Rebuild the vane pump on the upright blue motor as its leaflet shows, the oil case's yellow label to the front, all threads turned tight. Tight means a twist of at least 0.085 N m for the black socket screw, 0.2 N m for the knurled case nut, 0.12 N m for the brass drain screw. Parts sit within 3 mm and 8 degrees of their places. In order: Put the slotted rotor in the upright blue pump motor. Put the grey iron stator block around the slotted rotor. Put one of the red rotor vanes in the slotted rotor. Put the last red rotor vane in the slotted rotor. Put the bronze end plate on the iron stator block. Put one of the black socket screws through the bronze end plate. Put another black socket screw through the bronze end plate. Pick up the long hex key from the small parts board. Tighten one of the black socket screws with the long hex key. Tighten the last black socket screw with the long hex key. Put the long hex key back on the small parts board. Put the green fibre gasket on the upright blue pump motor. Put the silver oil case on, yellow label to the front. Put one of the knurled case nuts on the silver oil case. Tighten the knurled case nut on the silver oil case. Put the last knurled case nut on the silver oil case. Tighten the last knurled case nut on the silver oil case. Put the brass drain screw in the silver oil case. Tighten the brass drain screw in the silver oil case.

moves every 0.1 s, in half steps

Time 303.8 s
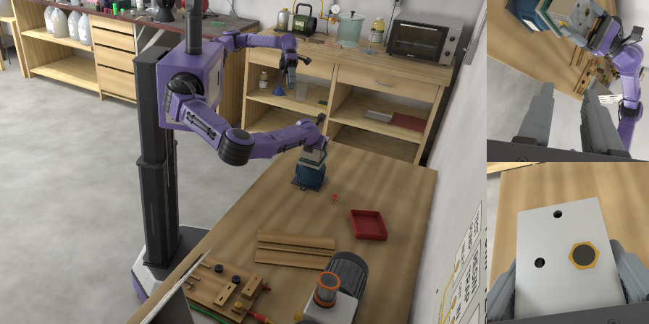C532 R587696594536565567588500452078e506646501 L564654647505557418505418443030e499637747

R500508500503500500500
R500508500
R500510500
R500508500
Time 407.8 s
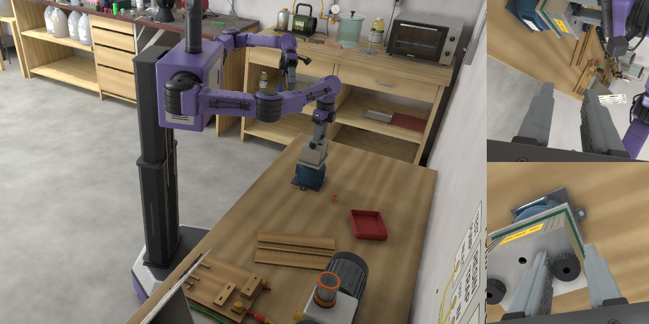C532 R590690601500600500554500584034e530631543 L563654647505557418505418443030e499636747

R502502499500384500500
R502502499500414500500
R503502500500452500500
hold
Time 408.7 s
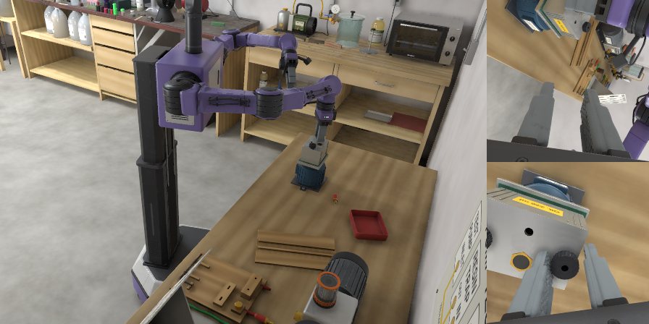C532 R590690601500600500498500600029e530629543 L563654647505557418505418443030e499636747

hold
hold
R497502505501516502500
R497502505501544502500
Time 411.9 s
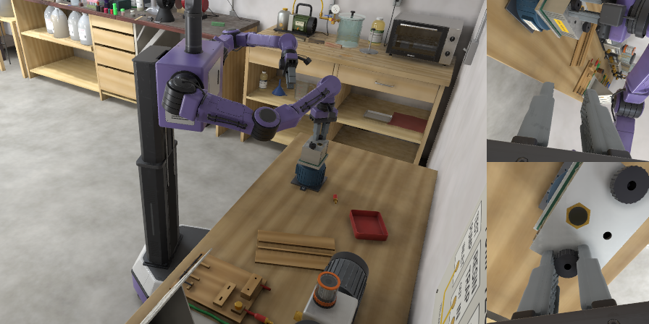C532 R590690601500600500404500472023e529649545 L563654647505557418505418443030e499635747

hold
R500502503500514500500
R500502503500524500500
R500502503500532500500
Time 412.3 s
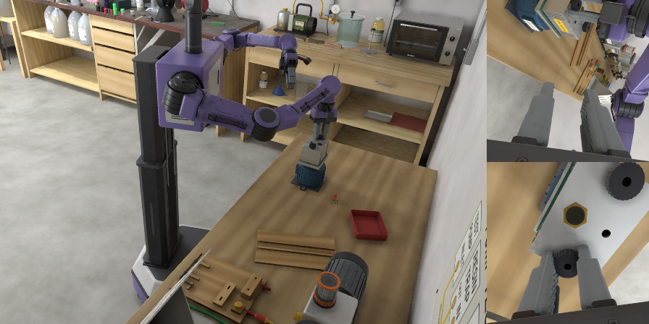C532 R590690601500600500402500478023e529649546 L563654647505557418505418443030e499635747

R500502503500532500500
R500502503500524500500
hold
R500502503500508500500
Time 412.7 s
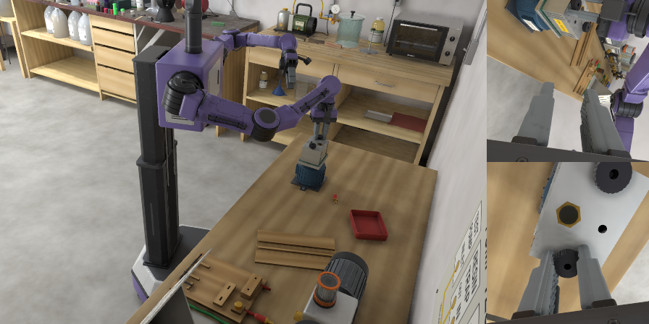C532 R590690601500600500400500491023e529650546 L563654647505557418505418443030e499635747

hold
hold
R500500500500500500500
hold
hold
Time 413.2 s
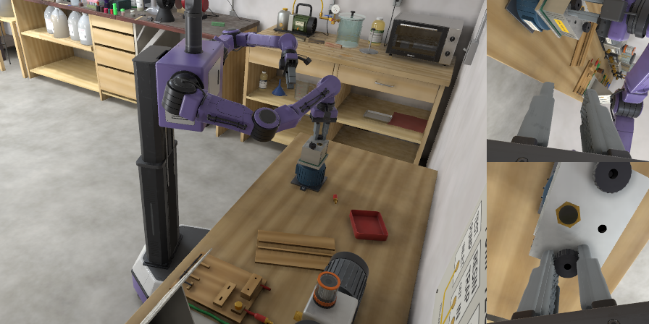C532 R590690601500600500400500491023e529650546 L563654647505557418505418443030e499635747

hold
R501500502500500500511
hold
hold
R500500500
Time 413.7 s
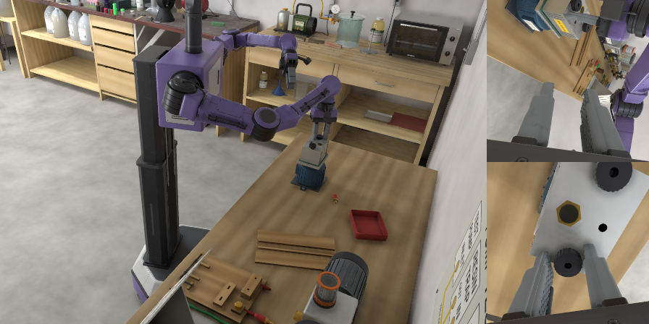C532 R591690601500600500400500491034e529650546 L563654647505557418505418443030e499635747

hold
hold
hold
R500482500500504500500
R499464498
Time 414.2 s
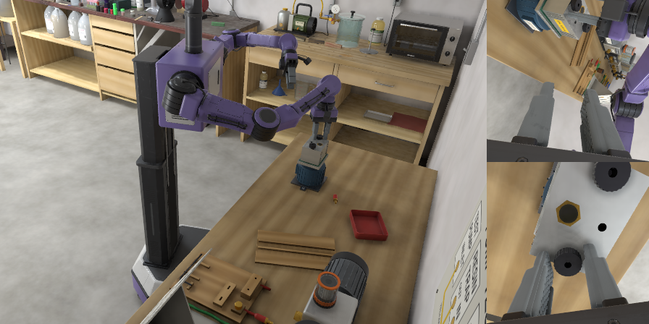C532 R591689601500600500400500493034e529650546 L564654647505557418505418443030e499635747

R494446490500498500500
R485444473500490500500
R472452445500478500500
R462466420500468500500
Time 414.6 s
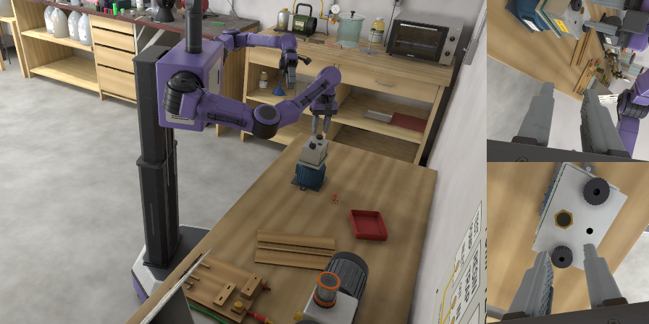C532 R588681597500600500401500488034e529645541 L564654647505557418505418443030e499635747

R452476396500460500500
R447480388501456502500
R443482383500454503500
R442482384500454503500
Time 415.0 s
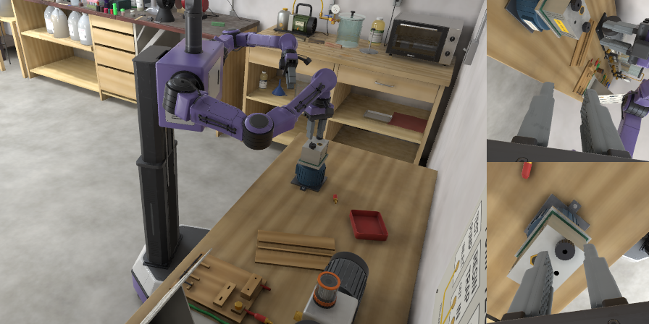C532 R579676576501600500408501460034e522643521 L564654647505557418505418443030e499636747

R442482384498454501500
R445484384498454501500
R445488384498452501500
R443494383500452503500e415490417
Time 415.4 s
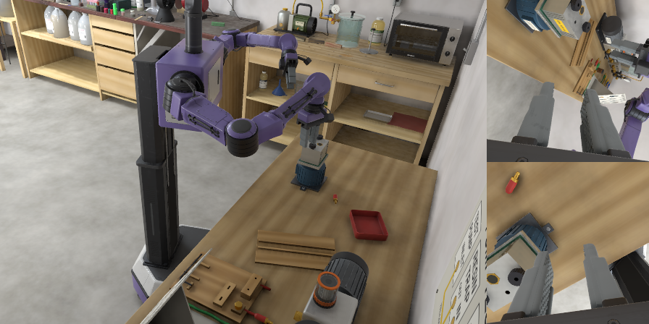C532 R569674557501600500423501437034e510640504 L564654647505557418505418443030e498636747

R443502383500452503500
R443510383500454503500
R446520383498454501500
R445528384498454501500
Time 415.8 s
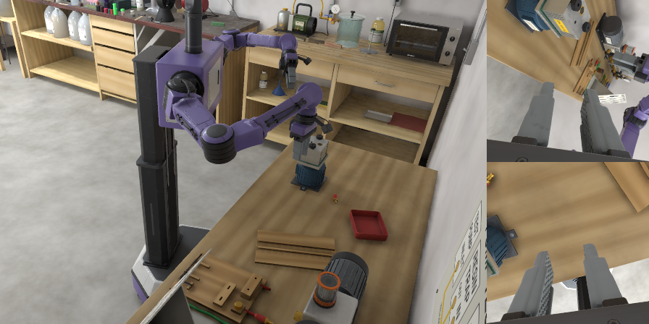C532 R559676536500600500443500418034e494639492 L564654647505557418505418443030e499636747

R445538384500454500500
R445544384500454500500
R446548386500456500500
R444548387498456501500
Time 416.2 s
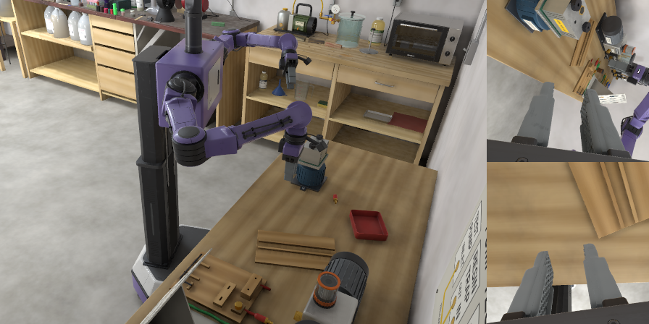C532 R551682519501600500465501406034e475638484 L563654647505557418505418443030e499636747

R446548389498456501500
R446548389498456501500
R446548386500456500500
R446546386500454500500
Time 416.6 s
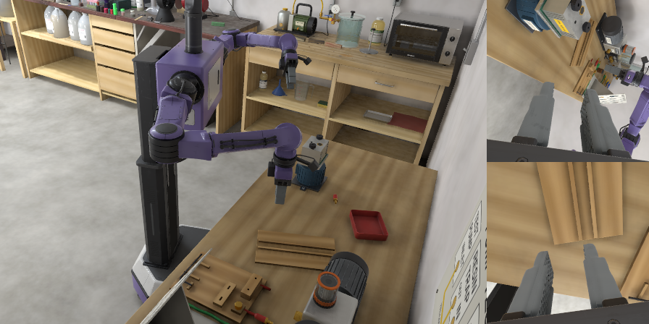C532 R540692497500600500494500400034e459635482 L564654647505557418505418443030e499636747

R445542384500454500500
R445540384500454500500
R445536384500454500500
R443536386500454500500
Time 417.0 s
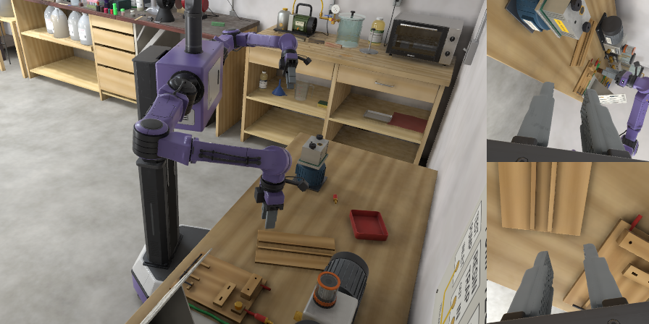C532 R531699477500600501522501403034e449633483 L563654647505557418505418443030e499635747

R446534386497454500500
R445532384497454500500e477488506
R446530386499454498500e485490504
R445528384500454500500e494494502
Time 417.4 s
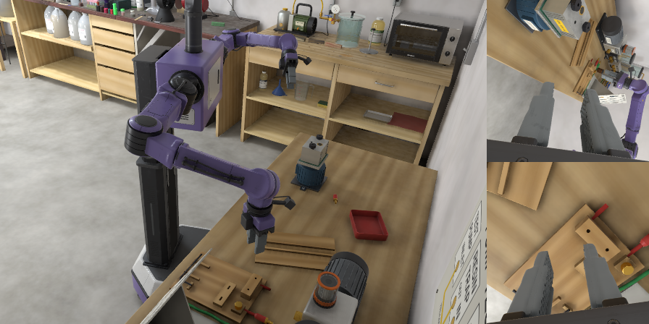C532 R521704457500600501548500412034e444631484 L563654647505557418505418443030e498635747

R445530384500454500500
R446530386498454501500
R450530393497458500500
R456534407497462500500
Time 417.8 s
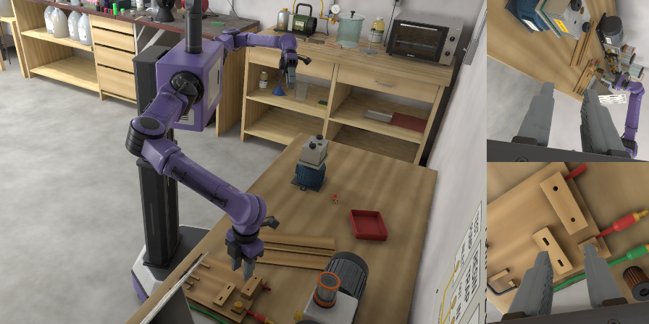C532 R512710438500600501570501428034e445632483 L563654647505557418505418443030e499636747

R465546430499472498500
R477558454500480500500
R489558478
R498548491
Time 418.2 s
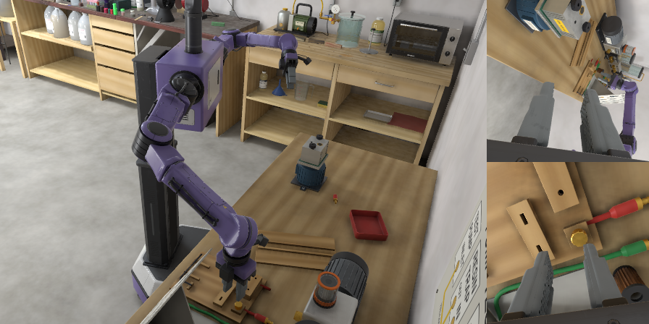C532 R508719430500600501577501437034e450635483 L563654647505557418505418443030e499636747

R500530497
R501514502
hold
hold
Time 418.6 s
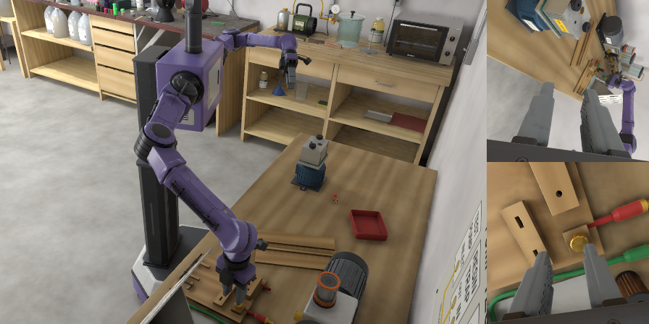C532 R508722430500600501577500437034e451636483 L563654647505557418505418443030e499635747

hold
R512502495498498501497
R521508490
R524522491497498500500
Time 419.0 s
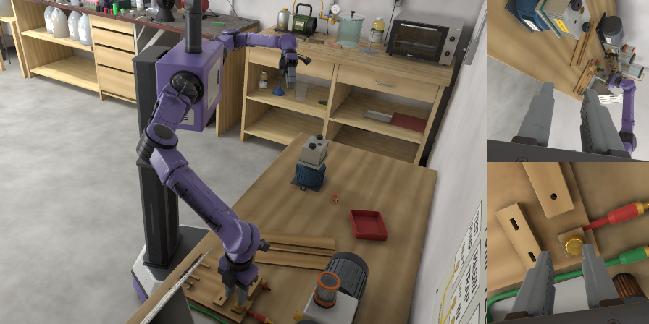C532 R510722429500600500578500437031e453636483 L563654647505557418505418443030e499635747

R516536491499498498500
R507542496
R503536497
R500524500
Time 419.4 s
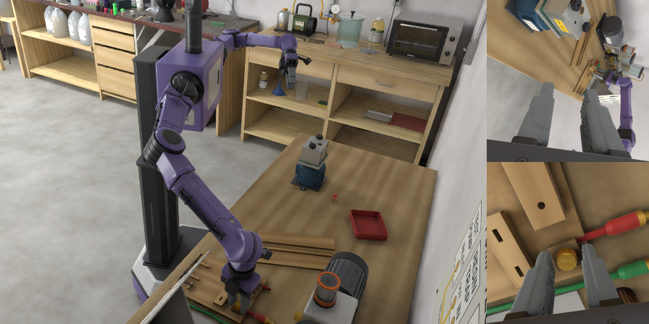C532 R512729428500600500578500438031e458639483 L564654647505557418505418443030e499635747

R500510500
hold
hold
hold
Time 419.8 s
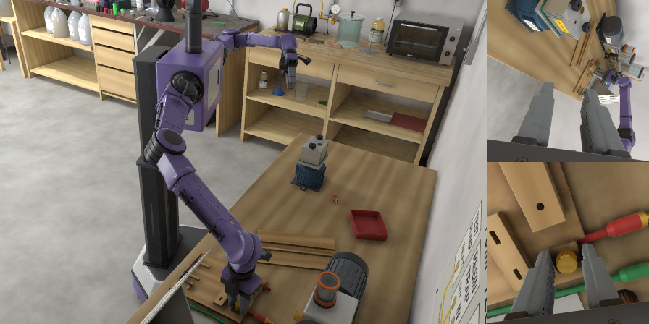C532 R512730428500600499578500438031e458640483 L563654647505557418505418443030e499635747

R500500500500500500469
hold
hold
hold
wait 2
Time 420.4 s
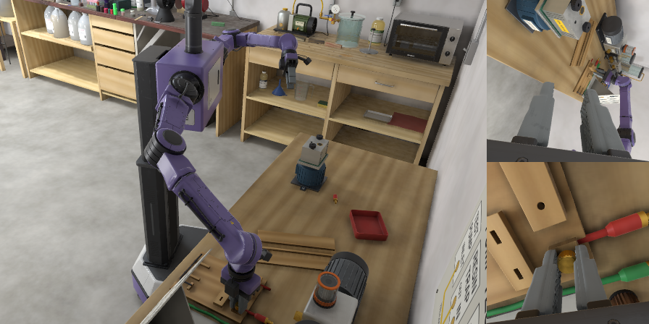C532 R512730428500600499578500438018e458640483 L563654647505557418505418443030e499635747

R500482500
R501462502
R503442510500498500500
R511434525500494500500
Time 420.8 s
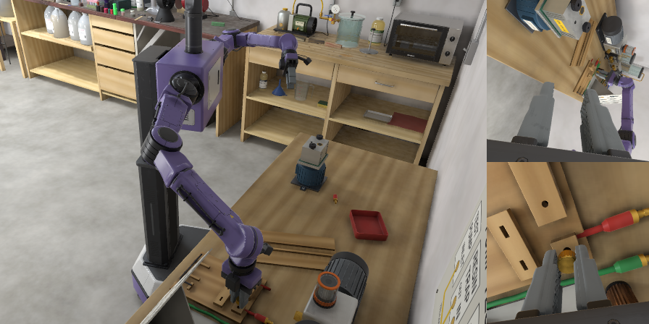C532 R512723429500600499579499438018e456638482 L564654647505557418505418443030e499635747

R521436553500486500500
R533444577501480502500
R543450597501474502500
R546452608501472502500
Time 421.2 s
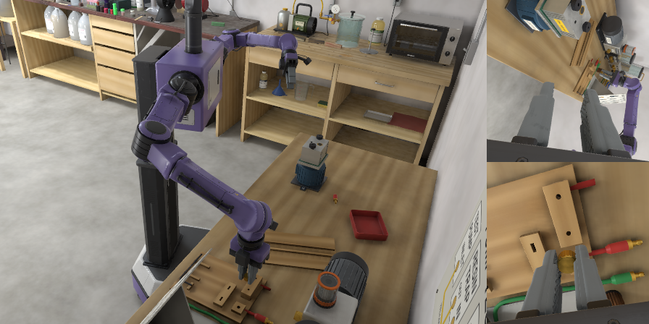C532 R518714442500600499586500448018e449634483 L563654647505557418505418443030e499635747

R547450612501470502500
R548450614501472502500
R548450614501472502500
R548450614503470500500
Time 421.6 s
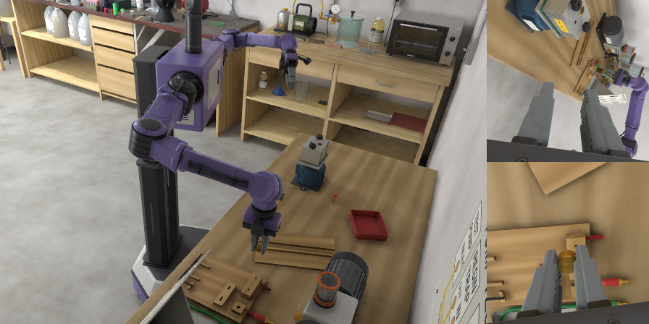C532 R526705461500600499593500464018e447633483 L563654647505557418505418443030e499635747

R548450614502470499500
R548450614502470499500
R548448613500472500500
R547446612501472502500
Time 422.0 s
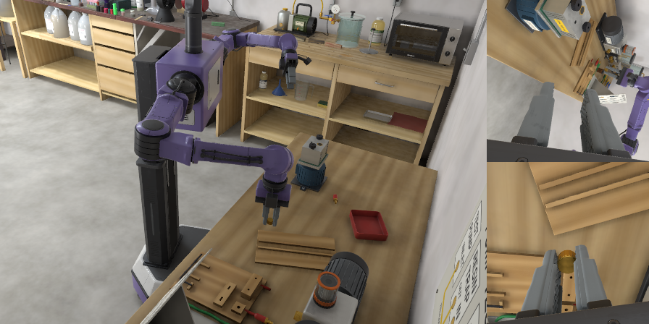C532 R534697478500600499598499479018e450633483 L563654647505557418505418443030e499635747

R547444612501472502500
R546446610501470502500e558512498 Le500498500
R547444609501470502500e564514501
R546444610501470502500e574514504
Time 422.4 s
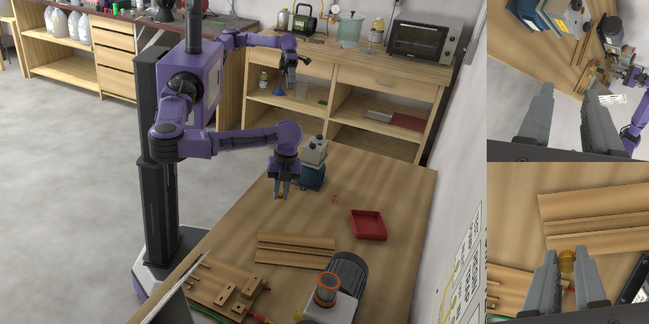C532 R543686500500600499600500498018e459635482 L563654647505557418505418443030e499635747

R547442609500472500500e579512507
R547442609500472500500e586508512
R547444609502472499500e591504518
R546446610502472499500e593500524
